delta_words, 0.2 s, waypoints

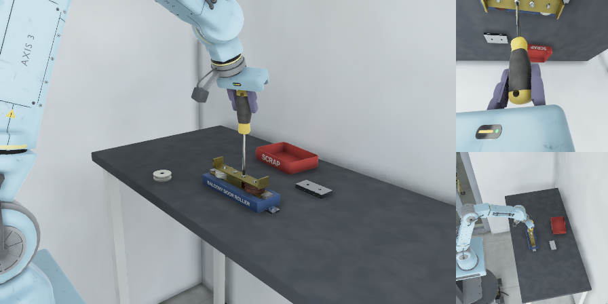R 24 197 870, 23 91 36, -86 1 51, 32. Base. Camera 412, 0 33 94, 100 -1 0

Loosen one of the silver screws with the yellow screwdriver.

R left 2 down 5 near 4 ccw 16 tipleft 1 close 32 B500500500
